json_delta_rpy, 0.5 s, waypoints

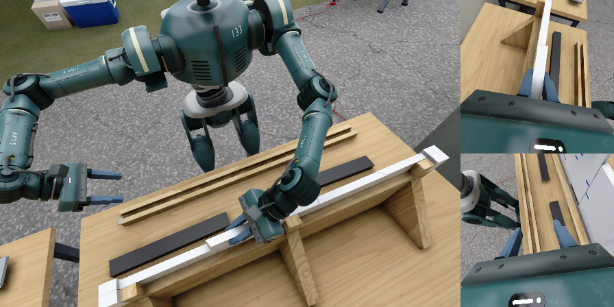R 357 -394 310, 0 74 -67, 100 0 0, 63. L 578 -150 268, 0 -75 -66, -100 0 0, 19. Base. Camera 716 -162 803, -56 14 -82, 36 93 -8

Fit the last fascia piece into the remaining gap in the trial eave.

{"right": {"position": {"x": 0.4, "y": 0.1, "z": -0.2}}, "left": {"position": {"x": 1.4, "y": 1.7, "z": -28.3}, "rotation": {"roll": 0.1, "pitch": -0.6, "yaw": 0.0}, "grip": 0.00}}
